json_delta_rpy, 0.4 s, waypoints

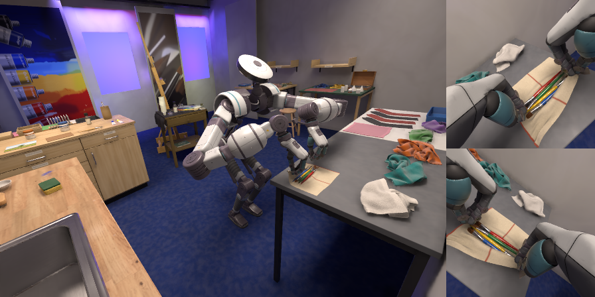R 631 -253 866, -16 1 -99, 98 14 -16, 0, tips 18 56 150, 30 63 154, 4 65 155. L 632 -71 866, -19 0 -98, -97 14 18, 0, tips 20 -53 153, 30 -64 154, 6 -63 153. Base. Camera 1107 -1068 1407, -72 57 -41, 65 76 -8

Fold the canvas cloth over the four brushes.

{"right": {"position": {"x": 7.8, "y": -0.6, "z": 1.0}, "rotation": {"roll": -0.2, "pitch": 1.4, "yaw": 0.0}, "thumb": {"thumb_x": 7.8, "thumb_y": 26.9, "thumb_z": -13.1}, "index": {"index_x": -0.9, "index_y": -20.5, "index_z": -10.1}, "middle": {"middle_x": 2.6, "middle_y": -12.0, "middle_z": -6.1}}, "left": {"position": {"x": 6.9, "y": 0.1, "z": 0.5}, "rotation": {"roll": -0.2, "pitch": 1.4, "yaw": 0.0}, "thumb": {"thumb_x": 0.9, "thumb_y": 1.4, "thumb_z": 0.0}, "index": {"index_x": 0.8, "index_y": -0.1, "index_z": 0.5}, "middle": {"middle_x": -0.1, "middle_y": -0.7, "middle_z": 1.0}}}
